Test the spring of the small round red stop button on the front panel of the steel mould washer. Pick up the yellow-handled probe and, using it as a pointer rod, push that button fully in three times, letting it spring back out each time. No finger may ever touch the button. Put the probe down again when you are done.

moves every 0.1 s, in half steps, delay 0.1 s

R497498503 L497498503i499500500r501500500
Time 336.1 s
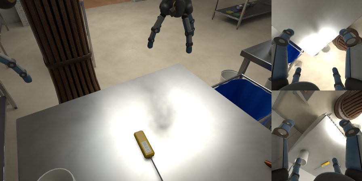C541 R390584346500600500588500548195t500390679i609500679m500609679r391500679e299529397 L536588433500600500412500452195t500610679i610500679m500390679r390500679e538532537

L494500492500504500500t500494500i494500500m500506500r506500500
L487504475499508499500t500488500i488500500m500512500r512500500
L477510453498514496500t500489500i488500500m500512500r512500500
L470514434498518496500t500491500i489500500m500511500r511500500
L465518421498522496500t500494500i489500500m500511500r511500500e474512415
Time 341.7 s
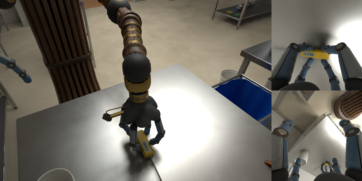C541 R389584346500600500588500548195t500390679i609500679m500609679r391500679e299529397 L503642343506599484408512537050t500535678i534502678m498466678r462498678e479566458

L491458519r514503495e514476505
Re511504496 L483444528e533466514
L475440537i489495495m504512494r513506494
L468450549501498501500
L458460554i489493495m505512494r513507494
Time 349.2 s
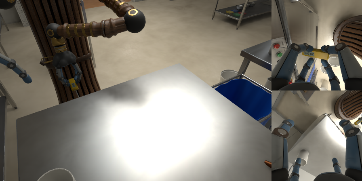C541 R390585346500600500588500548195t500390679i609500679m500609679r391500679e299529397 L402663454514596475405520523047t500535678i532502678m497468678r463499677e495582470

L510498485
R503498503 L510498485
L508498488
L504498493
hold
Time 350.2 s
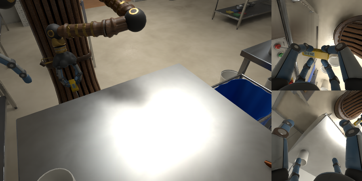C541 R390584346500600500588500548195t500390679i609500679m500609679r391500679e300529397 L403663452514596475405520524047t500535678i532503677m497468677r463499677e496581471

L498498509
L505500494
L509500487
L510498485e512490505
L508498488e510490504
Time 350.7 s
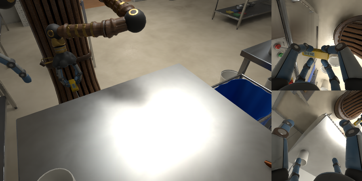C541 R389584346500600500588500548195t500390679i609500679m500609679r391500679e299529397 L403663452514596475405520524048t500535678i532503677m497468677r463499677e496582471

L504498493e506496502
Le506498502
hold
L502498504
L497500513
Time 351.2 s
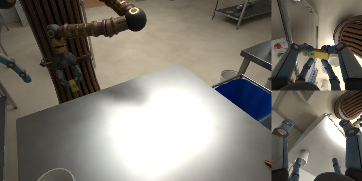C541 R389584346500600500588500548195t500390679i609500679m500609679r391500679e299529397 L404662451514596476405519524048t500536678i532502677m497468677r462500678e497581471

L490500523
L485498529
L488498529e490520499
L490498523e498530506
L495498514
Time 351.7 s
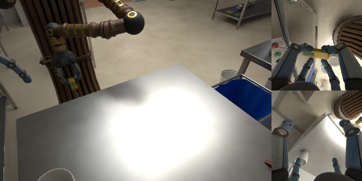C541 R389584346500600500588500548195t500390679i609500679m500609679r391500679e299529397 L401663457514596475405520523048t500535678i532502678m497468677r463500678e494584470

hold
hold
hold
L498478506
L498456509e503494500
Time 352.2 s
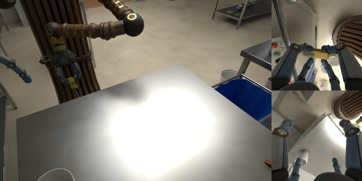C541 R389584346500600500588500548195t500390679i609500679m500609679r391500679e299529397 L400662458514596475405520523048t500535678i532502678m497467678r463500678e494587470

L498434511e504490498
L499418510500502500500e501480496
L506406500e510464495
L516402488e517448499
L532410470500502500500
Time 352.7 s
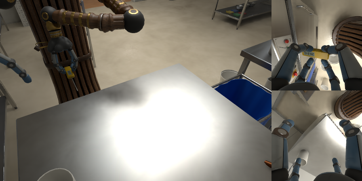C541 R389584346500600500588500548195t500390679i609500679m500609679r391500679e299529397 L400644459513596475405519524048t500535678i532502678m497467678r463500677e494581469

L547422453e551440527
L559444440e562420536
L564462428500502500500e561432543
L568478424e557468547
L568490424500502500500e545492543
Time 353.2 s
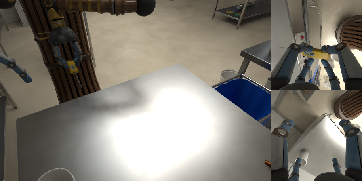C541 R390584346500600500588500548195t500390679i609500679m500609679r391500679e299529397 L413626445513596475405519526048t500535678i532502678m497467678r463500677e507564477

L567496421500502500500e541494539
L569498422e532500533
L569498422e526498528
L568498424497502500500e521502524
L568498424e514504518
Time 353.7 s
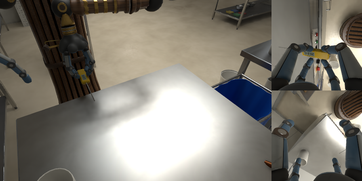C541 R390584346500600500588500548195t500390679i609500679m500609679r391500679e299529397 L434625421512596476406519528048t500535678i532502678m497467678r463500677e517562487

L568498424500502500500e511502512
L568500424500502500500e506500505
Re510504498 L567498421e503502503
L567494421497502500500e496516496
L568496424e494522495
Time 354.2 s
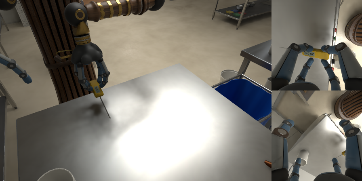C541 R390584346500600500588500548195t500390679i609500679m500609679r391500679e299530397 L453624399511597477406518530048t500535678i532502678m497467678r463500677e519562490

L566504425499502499500e488516487
L566498422499502499500e485502484
L566498422499502499500e479500476
L566498422497502500500e476498473
L566500422497502500500e470500468
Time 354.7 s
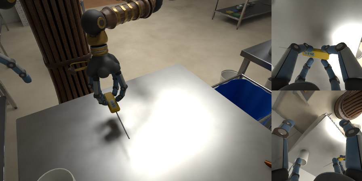C541 R389585346500600500588500548195t500390679i609500679m500609679r391500679e299529397 L472625377510597478407517532048t500535678i532502678m497467678r463500677e516563486

L569496422499502499500
L566500425499502499500
L565500424
L559506430497502497500e442500451
L554512436e436498452
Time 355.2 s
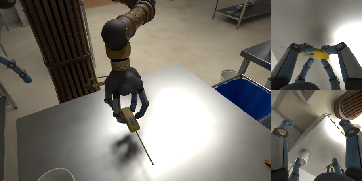C541 R390584346500600500588500548195t500390679i609500679m500609679r391500679e299529397 L492625356509597478407516534048t500535678i532502678m497467678r463500677e506563476

L545526446497502497500e432510450
L534542458e434520457
L523548475
L513544488
L505536494
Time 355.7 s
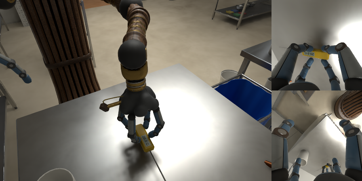C541 R389585346500600500588500548195t500390679i609500679m500609679r391500679e299529397 L502635344509597478408516535048t500535678i532502678m497467678r463500677e492565465

L501526499499500499500
L500516503
L498510506
L498506506
hold
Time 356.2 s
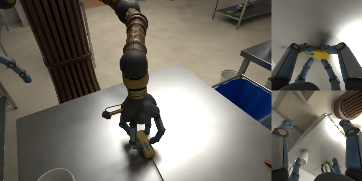C541 R389584346500600500588500548195t500390679i609500679m500609679r391500679e299529397 L503641342510597478408517535048t500535678i532502678m497467678r463500677e489568464

hold
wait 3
L499498507
L498496509
hold
hold
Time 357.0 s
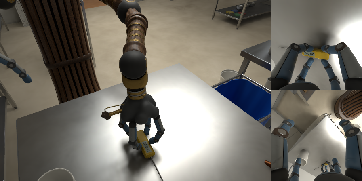C541 R389584346500600500588500548195t500390679i609500679m500609679r391500679e299529397 L502641343510597477408517535048t500535678i532502678m497467678r463500677e489569464

L502498507
Lt499489496i490493496m507511496r514506495
L500498506t499495498i495496498m504505498r507504498
Lt500501500i501500500m500500499r500501500
Lm500499500r499501500
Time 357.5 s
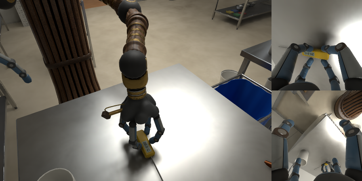C541 R390584346500600500588500548195t500390679i609500679m500609679r391500679e299529397 L503641343510597477408517535048t500535678i532502678m497467678r462498678e490569464

Lt500502500i502500500m500498500r498501500
Lt500502500i503500500m500497500r498501499
Lt500503500i504500500m500496500r497501499
Lt500510500i513499501m501488501r490501500
Lt500515500i518498501m502483501r485501501
Lt500513500i517498501m502484501
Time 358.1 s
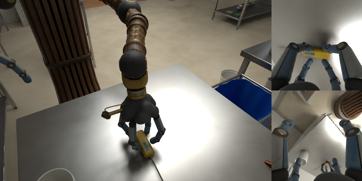C541 R389584346500600500588500548195t500390679i609500679m500609679r391500679e299529397 L503641343510597477408517535060t500541678i538502678m498462678r457499678e490569464

Lr493500501
Lt500504500m501495500
Lt500503501
L500488506
L500472506t500502501
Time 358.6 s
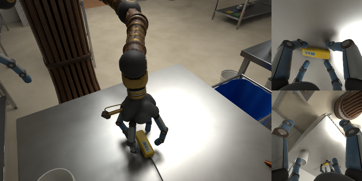C541 R389584346500600500588500548195t500390679i609500679m500609679r391500679e299529397 L503641343510597478408517535088t500554678i554500679m500446679r446500679e489569464

L501450508t500500501
L497432513t500499500
L496418523e513462506
L492412533e529456515
L490420542e531462522
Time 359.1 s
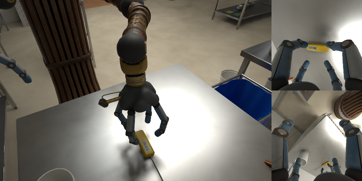C541 R390584346500600500588500548195t500390679i609500679m500609679r391500679e299529397 L502627345510597477408518535090t500555679i554500679m500446679r445500679e494562467

L489432546e530474524
L488450540e521482516
L492472530e509492508
L495484517
hold
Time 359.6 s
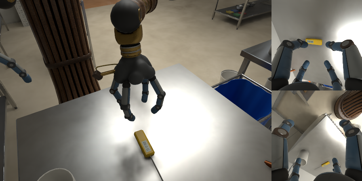C541 R390584346500600500588500548195t500390679i609500679m500609679r391500679e299529397 L499611354510597477408518535089t500555679i554500679m500446679r445500679e505554475

hold
hold
hold
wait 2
L501498501
hold
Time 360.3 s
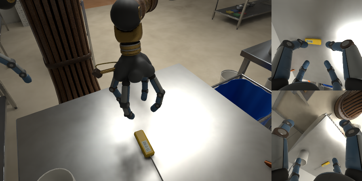C541 R390584346500600500588500548195t500390679i609500679m500609679r391500679e299529397 L499610355510597477408517535089t500555679i554500679m500446679r445500679e505554475

hold
hold
hold
hold
hold
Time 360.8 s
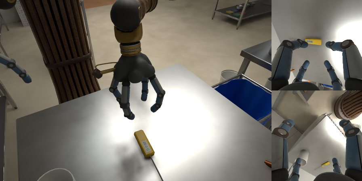C541 R389584346500600500588500548195t500390679i609500679m500609679r391500679e299529397 L499610355510597477408517535089t500555679i554500679m500446679r445500679e504554475

hold
hold
hold
hold
hold
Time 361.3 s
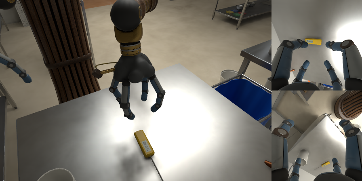C541 R389584346500600500588500548195t500390679i609500679m500609679r391500679e299529397 L499610355510597477408517535089t500555679i554500679m500446679r445500679e504554475

done
